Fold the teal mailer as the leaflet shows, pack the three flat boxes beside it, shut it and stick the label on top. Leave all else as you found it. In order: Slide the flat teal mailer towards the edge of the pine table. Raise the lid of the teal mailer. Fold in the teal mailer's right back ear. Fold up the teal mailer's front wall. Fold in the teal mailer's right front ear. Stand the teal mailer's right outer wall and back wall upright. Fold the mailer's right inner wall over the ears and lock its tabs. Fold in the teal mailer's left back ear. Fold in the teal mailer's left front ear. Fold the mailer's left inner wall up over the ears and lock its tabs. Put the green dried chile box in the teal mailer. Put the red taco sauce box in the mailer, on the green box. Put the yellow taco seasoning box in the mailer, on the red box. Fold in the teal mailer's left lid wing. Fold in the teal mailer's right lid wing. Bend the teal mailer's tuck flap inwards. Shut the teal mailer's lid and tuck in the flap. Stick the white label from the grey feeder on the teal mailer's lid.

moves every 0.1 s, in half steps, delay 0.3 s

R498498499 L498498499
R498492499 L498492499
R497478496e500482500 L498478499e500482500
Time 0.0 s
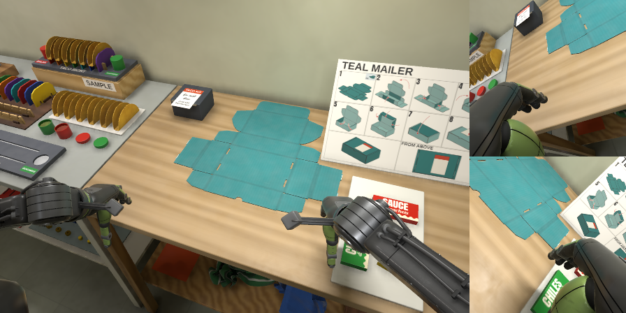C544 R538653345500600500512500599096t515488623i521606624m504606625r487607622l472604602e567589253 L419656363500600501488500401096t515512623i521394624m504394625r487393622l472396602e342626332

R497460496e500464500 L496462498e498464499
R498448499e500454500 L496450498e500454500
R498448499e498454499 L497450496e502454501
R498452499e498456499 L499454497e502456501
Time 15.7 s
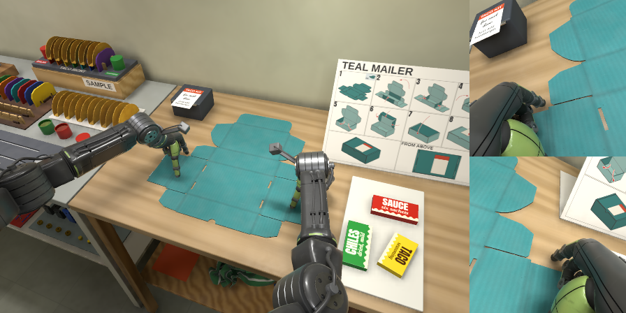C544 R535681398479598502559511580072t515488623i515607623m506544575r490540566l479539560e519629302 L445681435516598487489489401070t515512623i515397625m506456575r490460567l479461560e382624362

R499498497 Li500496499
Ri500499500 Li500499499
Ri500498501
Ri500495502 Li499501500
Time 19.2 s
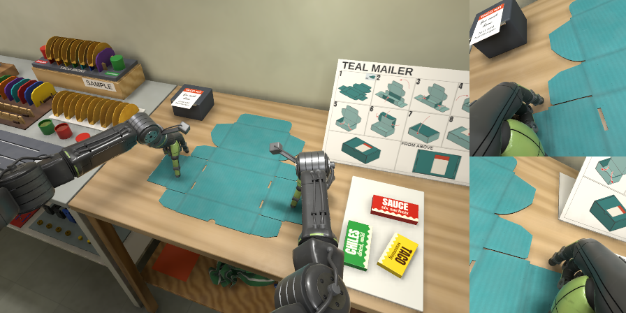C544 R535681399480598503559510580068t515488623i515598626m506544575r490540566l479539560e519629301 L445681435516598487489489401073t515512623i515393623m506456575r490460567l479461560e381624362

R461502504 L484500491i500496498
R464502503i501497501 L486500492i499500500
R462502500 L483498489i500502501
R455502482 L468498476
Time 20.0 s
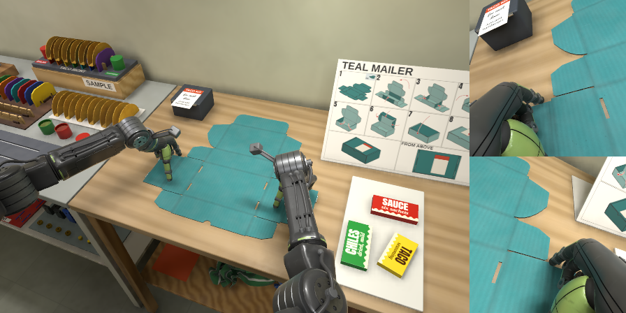C544 R523681398480598502560510580068t515488623i515598626m506544575r490540566l479539560e518632301 L438681431516598487489489401073t515512623i516392623m506456575r490460567l479461560e371626362

R467502443490486497500i500498500e521502473 L460498449497514510500
R469502440489484494500 L462498448497516510500
R470502438489484494500 L463498446497516510500i499502501e454490493
R471502439491484495500i499496501 L465498443497514510500
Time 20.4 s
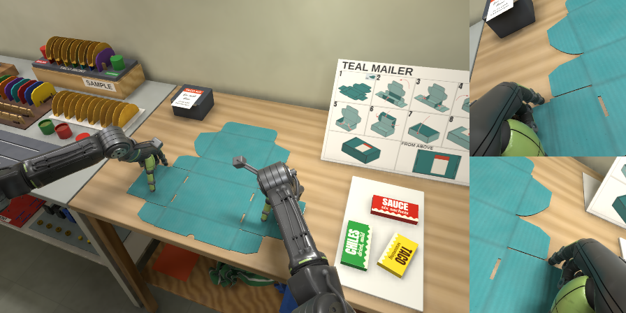C544 R514681388482598498555511583068t515488623i516598626m506544575r490540566l479539560e523636293 L428681421512598486484488402072t515512623i515394623m506456575r490460567l479461560e355628361

R472502437491484495500i499495501 L465498443497514510500i499503501
R475502437491486495500 L470498443498514508500
R477502438491488495500i500494501 L471498444498512508500
R481504447492490498500 L476500453499510506500
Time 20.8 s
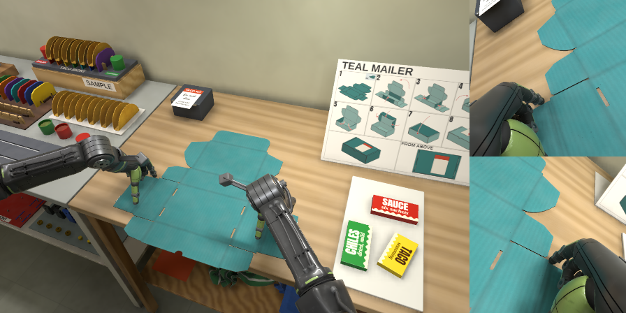C544 R508681375488599492546513588069t515488623i516600625m506544575r490540566l479539560e528636286 L420680409503599485474486404072t515512623i515394623m506456575r490460567l479461560e344627359

R485504456492490498500 L481500463500508504500
R489504462494492499500i500494501 L486500467500506504500
R489504467494494499500 L488500471498504504500i501502501
Ri500493502 L493500483498502504500
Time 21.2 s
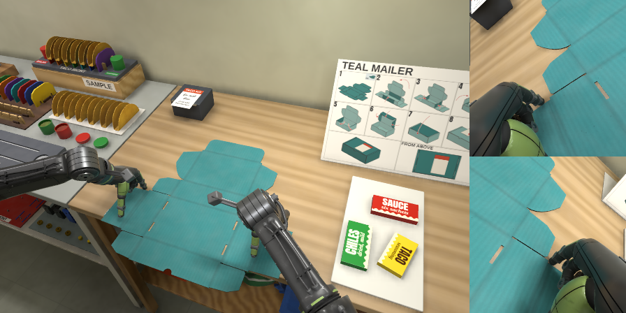C544 R504680364492599488539514591069t515488623i515599625m506544575r490540566l479539560e532637279 L413680398497599485467485407072t515512623i515395624m506456575r490460567l479461560e336626356

L497500494
R498506495
hold
L501500498
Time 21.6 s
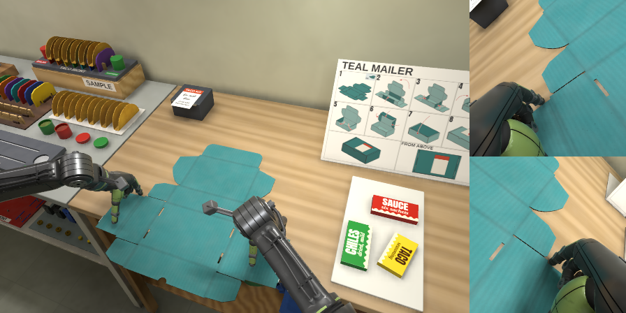C544 R503680359494599486536515592068t515488623i515598626m506544575r490540566l479539560e533637276 L411680394494599485465484408072t515512623i515394624m506456575r490460567l479461560e332626354

Ri501495501
hold
Ri501496501
hold
Ri501496501
Ri501497500
Li499502501
Ri501497500
hold
Ri501496501
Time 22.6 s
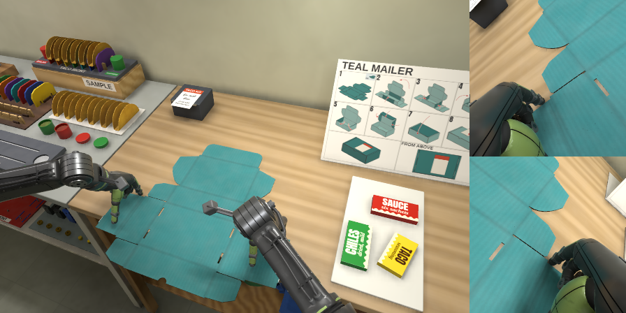C544 R503680359494599486536515592068t515488623i515598625m506544575r490540566l479539560e533637276 L411680394494599485465484408072t515512623i515394624m506456575r490460567l479461560e332626354

Ri501495502
Ri501494502
hold
Li501500500
hold
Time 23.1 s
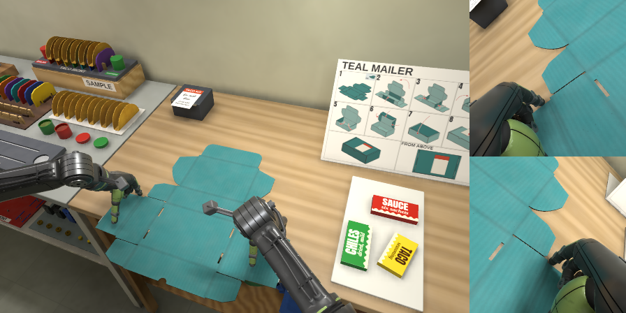C544 R503680359494599486536515592068t515488623i516598626m506544575r490540566l479539560e533637276 L411680394494599485465484408071t515512623i515396624m506456575r490460567l479461560e332626354

Ri500494501
Ri500495501 Li500499500
hold
Li500499499
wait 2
Ri501495501
Li500500501
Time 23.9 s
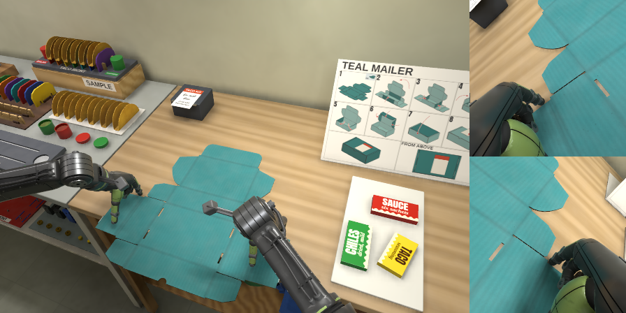C544 R503680359494599486536515592068t515488623i515598626m506544575r490540566l479539560e533637276 L411680394494599485465484408072t515512623i515394624m506456575r490460567l479461560e332626354

hold
hold
Li501501500
hold
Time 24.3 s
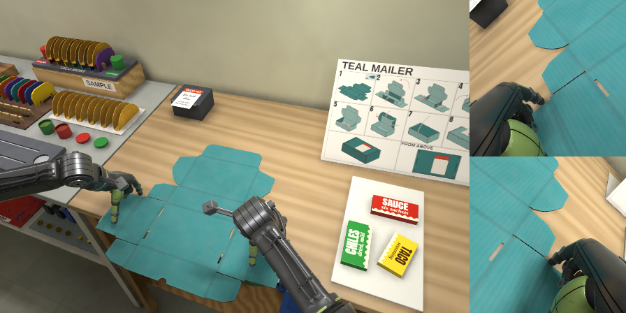C544 R503680359494599486536515592068t515488623i515598626m506544575r490540566l479539560e533637276 L411680394494599485465484408072t515512623i515394623m506456575r490460567l479461560e332626354

hold
hold
hold
Li500502501
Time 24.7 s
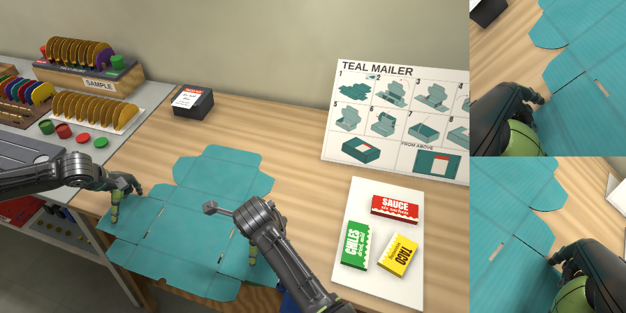C544 R503680359494599486536515592068t515488623i515598626m506544575r490540566l479539560e533637276 L411680394494599485465484408072t515512623i515394623m506456575r490460567l479461560e332626354

Li500504501
Li500505502
Li501507502
Li501508502
Li501508502
Li500508502
Li500508502
Li500509502
hold
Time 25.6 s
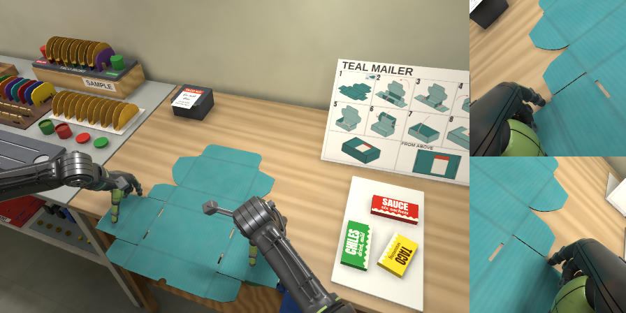C544 R503680359494599486536515592068t515488623i515598626m506544575r490540566l479539560e533637276 L411680394494599485465484408070t515512623i516398624m506456575r490460567l479461560e332626354

Li501508502
Li501508502
hold
hold
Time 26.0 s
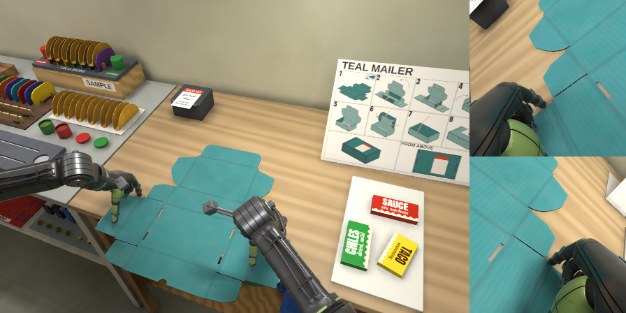C544 R503680359494599486536515592068t515488623i515598626m506544575r490540566l479539560e533637276 L412680394494599485465484408068t515512623i515401625m506456575r490460567l479461560e332626354

Ri501494501
Li500505501
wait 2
Li501504501
hold
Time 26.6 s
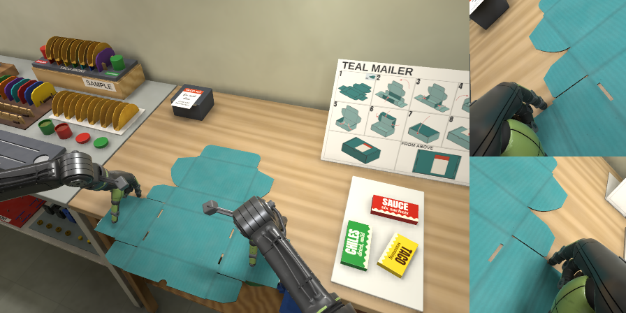C544 R503680359494599486536515592068t515488623i516598625m506544575r490540566l479539560e533637276 L412680394494599486465484408067t515512623i515403626m506456575r490460567l479461560e332626354

Ri500493502 Li501503501
hold
Li500503500
Ri501494501 Li500502500
Ri501495501 Li500501500
Ri501496501
hold
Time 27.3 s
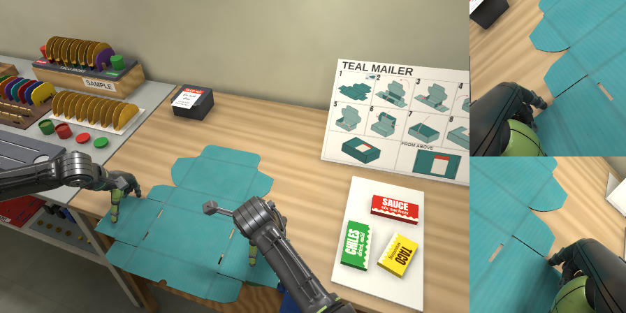C544 R503680359494599486536515592068t515488623i515598626m506544575r490540566l479539560e533637276 L411680394494599485465484408068t515512623i516403626m506456575r490460567l479461560e332626354

hold
R504478502i500497500 L501478503
R510454507497500505500e508474511 L505456503500500500500
R515452515499504518500i500505499 L525456484507500495500i500495499
R518468517500508530500i500510498 L540476456512500491500i500492498
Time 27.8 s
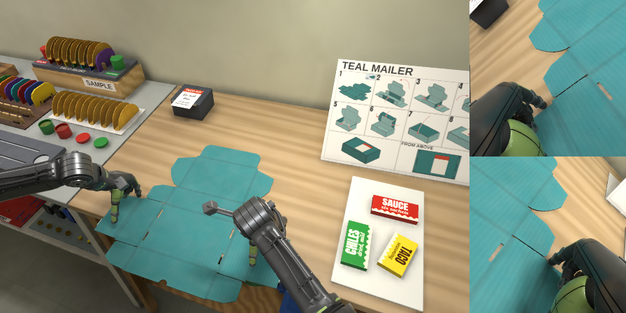C544 R503680359494599485536516592068t515488623i516598626m506544575r490540566l479539560e533637276 L411680394494599485465484408068t515512623i515402626m506456575r490460567l479461560e332626354

R520478518502510535500i500508498 L547488443515500490500i500493498e514510503
R520478518502512538500 L549488442515500490500i500496499
R520480518502512538500i500502499 L550488445516500488500
R519482519502512535500 L548492444515500490500
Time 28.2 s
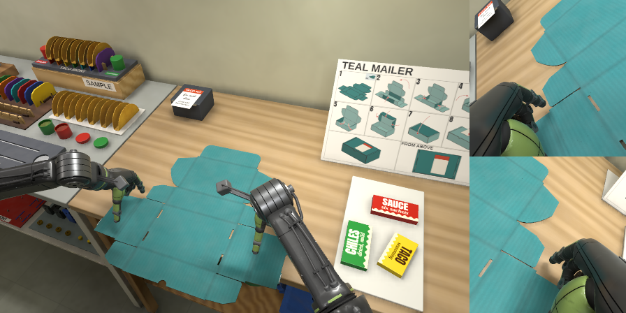C544 R506672363479597485537522590070t515488623i516603625m506544575r490540566l479539560e535633276 L417673389498600491464491407070t515512623i515397625m506456575r490460567l479461560e333624355

R517482518502510535500 L547490443515500490500
R516482517503510536500 L546490445515500490500
R518482517502512535500 L546490445515500490500e547524505
R517482518502512535500 L546492445515498490500e552524505
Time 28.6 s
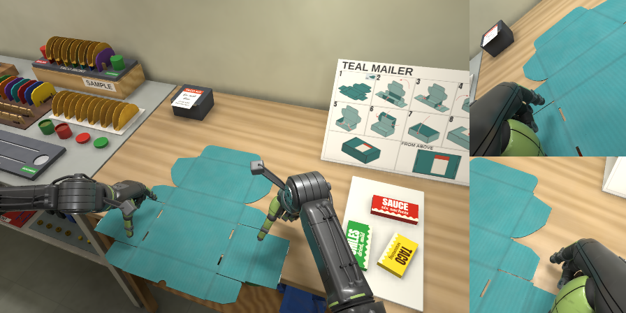C544 R509668367452587489537531588070t515488623i516602625m506544575r490540566l479539560e535633276 L429671377506600503464505407072t515512623i515395624m506456575r490460567l479461560e339628356

R517482518502510535500 L546490445516498488500
R516484517502510535500 L546492445515500490500
R512488520502514535500 L539498453514500491500
R509492521500516534500 L531504464513500493500
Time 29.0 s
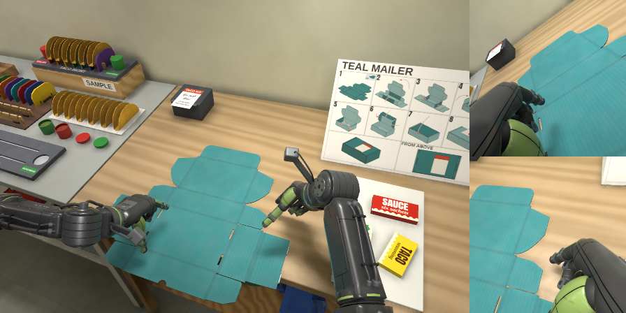C544 R512664371430571495534540585070t515488623i516602625m506544575r490540566l479539560e534634277 L439669366514598514466518408072t515512623i515395624m506456575r490460567l479461560e348634357

R506496523498516533500 L524510472512500495500
R505498525498518533500 L520514476509500496500
R503498524499520531500 L518514480509500496500e526512494
R504500522499518531500 L517516482511500497500
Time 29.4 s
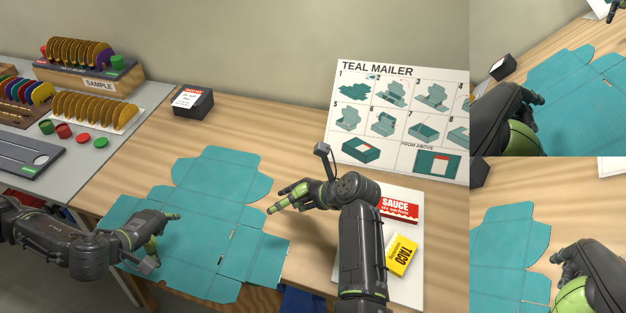C544 R515661376413550503531548582070t515488623i516602625m506544575r490540566l479539560e532636280 L448669357520595524467529410072t515512623i515395624m506456575r490460567l479461560e360641355

R501504519499516527500 L515518485508500498500
R498508517498512520500 L510524490506500497500
R494514511498508512500 L506528497506500497500
R492518507498506508500 L503532504506500497500
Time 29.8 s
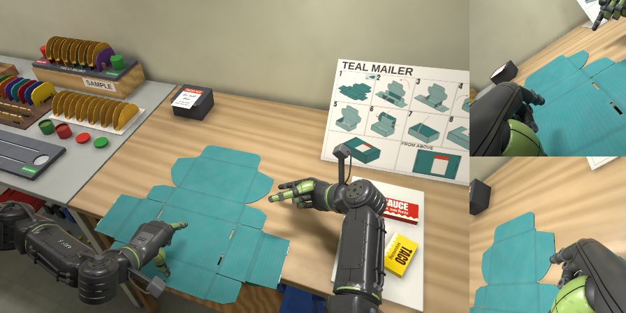C544 R516660382405528515529556577070t515488623i516602625m506544575r490540566l479539560e528639283 L452673354522593531468537413072t515512623i515395624m506456575r490460567l479461560e366644353

R488522505497504505500 L502530505505502498500
R483522507498502504500 L501524503
R468516512 L499512502503500499500
R455510516
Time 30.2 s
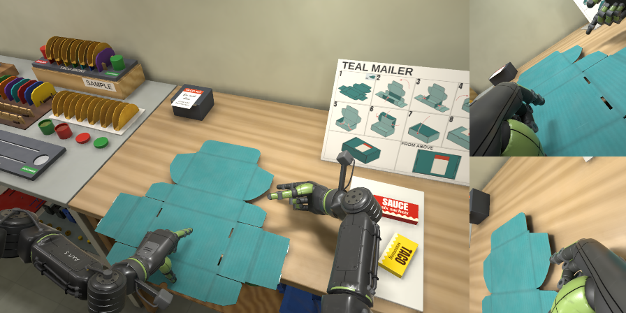C544 R515664385404519520528560575070t515488623i516602625m506544575r490540566l479539560e525641285 L454679354524591535469541414072t515513623i515395624m506456575r490460567l479461560e367648351

R442502519
R435498519 Lt500498501
R435496519e487508507
R438494519 Le503494504
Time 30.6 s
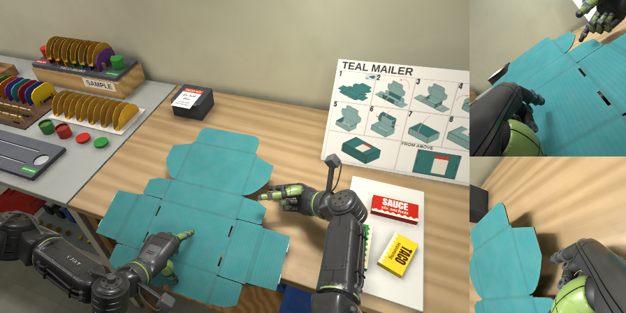C544 R508667388404518521527561574070t515488623i516602625m506544575r490540566l479539560e522643287 L455682354524590536469543415073t515513623i515395624m506456575r490460567l479461560e366649350

R462494511 Lt500499500
R485496503i500505498 Lt500501500
hold
R499496497i500504499
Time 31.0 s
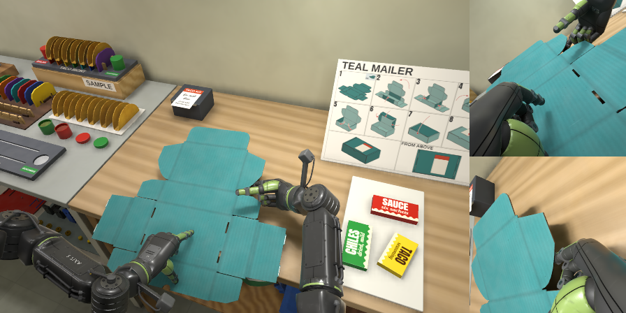C544 R495667393404518520527561574070t515488623i516602625m506544575r490540566l479539560e519646288 L454682354524590536469543415071t515511623i515395624m506456575r490460567l479461560e367648350

hold
hold
hold
R500498500 L499498502
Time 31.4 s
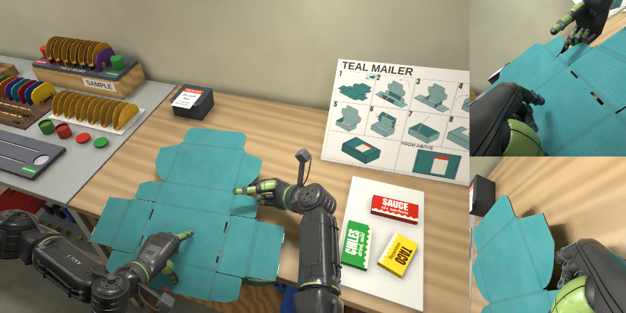C544 R495667393404518521527561574071t515488623i516604624m506544575r490540566l479539560e519646289 L454682354524590536469543415072t515512623i515395624m506456575r490460567l479461560e367648350

hold
hold
hold
L495488502487494502500
L493480505473490504500t500499500
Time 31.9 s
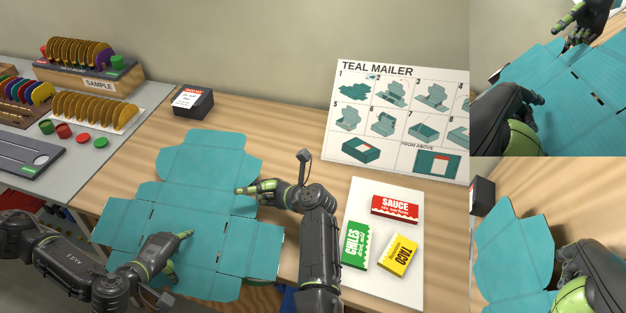C544 R495667393404518521527561574072t515488623i516606624m506544575r490540566l479539560e519646289 L455682355524590536469543415072t515513623i515395624m506456575r490460567l479461560e367648351

R499498497 L493476505468492505500
R500498496500502500500 L490478506468494505500
R504496488500506500500 L487484507469500506500e488480514
R505496482500510500500 L485490508468508508500
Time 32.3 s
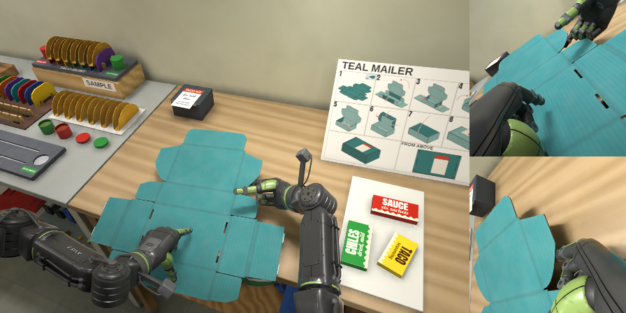C544 R495667393404518521527561574072t515488623i516606624m506544575r490540566l479539560e519646289 L454680355521594525472531409072t515513623i515395624m506456575r490460567l479461560e367647351

R507498479500512500500 L485494508468512508500
R507498479502510501500 L484496509469510506500
R507498483502508501500 L486500506475508505500
R504498488500506500500 L488504505480506503500
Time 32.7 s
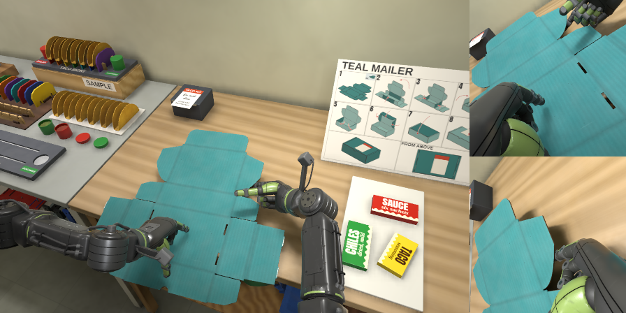C544 R496667391405518526531561572072t515488623i516606624m506544575r490540566l479539560e521647285 L451677356516599502469506405071t515512623i515395624m506456575r490460567l479461560e364644354

R501496494 L492514502489504503500
L496520498
L497524494500500500500
L497524494
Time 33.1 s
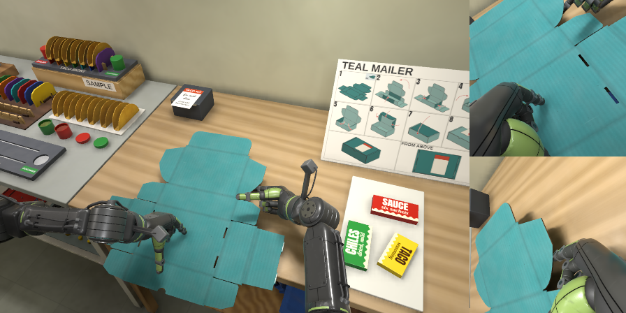C544 R498667388407518531535561571072t515488623i515606624m506544575r490540566l479539560e523649279 L448678357512598484464489407071t515512623i515395624m506456575r490460567l479461560e359641355

L497522494
Ri500498501
Li501503501
Ri501497501 Li501504501
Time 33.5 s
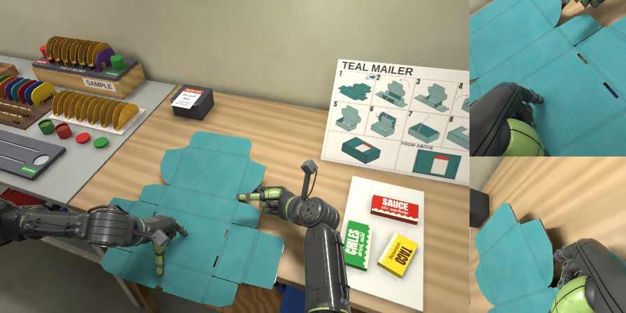C544 R498667388407518531535561571073t515488623i515607623m506544575r490540566l479539560e523649279 L448681356513598485463491407073t515512623i515392623m506456575r490460567l479461560e358643354

Li501504502
Ri502498501 Li501505502
hold
Li501506502
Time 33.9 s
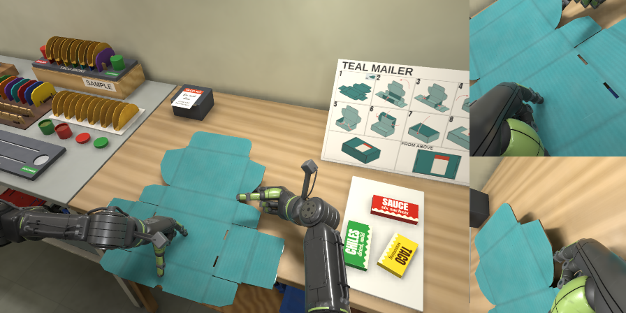C544 R498667388407518531535561571072t515488623i514605624m506544575r490540566l479539560e523649279 L448681356513598486463492407073t515512623i515392622m506456575r490460567l479461560e358643353

hold
R498498499 Li502507502
hold
Li502507503
Ri502500500 Li502508503
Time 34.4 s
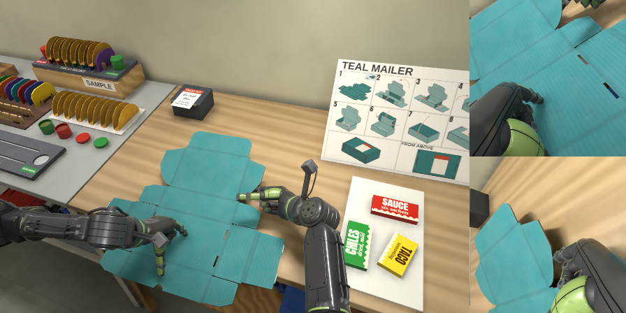C544 R498667388407518531535561571072t515488623i515605624m506544575r490540566l479539560e523649279 L449681356513598486463492407073t515512623i515392623m506456575r490460567l479461560e358643353

R500496500501498498500
R505496507501486498500 L497518494
R505494512500474500500 L495522493i502508502
R491490513502480501500 L495524493
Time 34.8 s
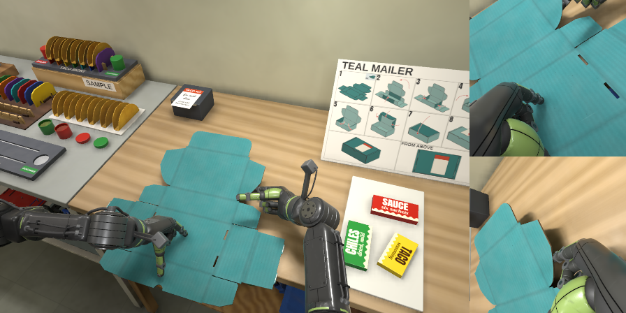C544 R498667388407518531535561571072t515488623i515605624m506544575r490540566l479539560e523649279 L448681357513598486464492407072t515512623i515393623m506456575r490460567l479461560e358643353

R478488511503490499500i502503499 Li502511503
R472486505503496499500 Li502512504
R467480503504496502500i502503499 Li502515504
R466474495505494503500 L496520491i502517505
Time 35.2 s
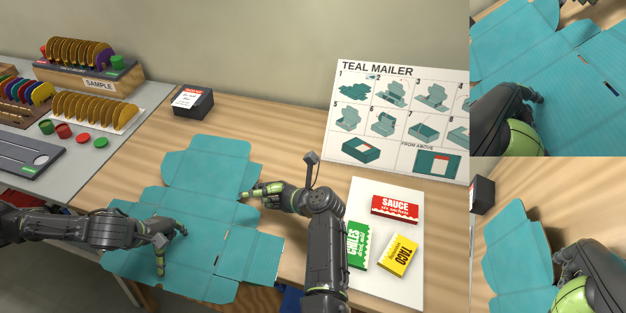C544 R497666390403518519526561575071t515488623i515603624m506544575r490540566l479539560e521646287 L448681357514598487464493407073t515512623i515392622m506456575r490460567l479461560e358643353

R471470491505494503500i501503499
R483480493
R493492496 Li501516504
Ri501500500
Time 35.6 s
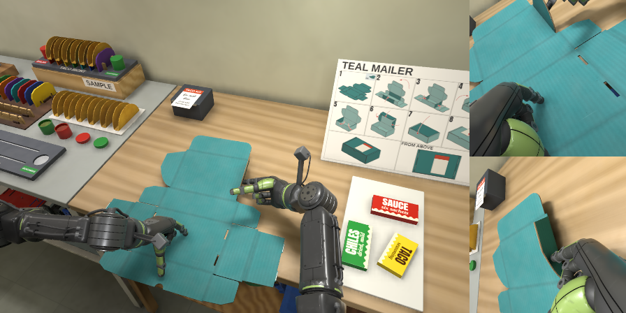C544 R492662390403516516523559577072t515488623i516606624m506544575r490540566l479539560e520646287 L448681357514598488464494407072t515512623i515393623m506456575r490460567l479461560e357644353

hold
R500500500502500501500i499500500
hold
L495520488
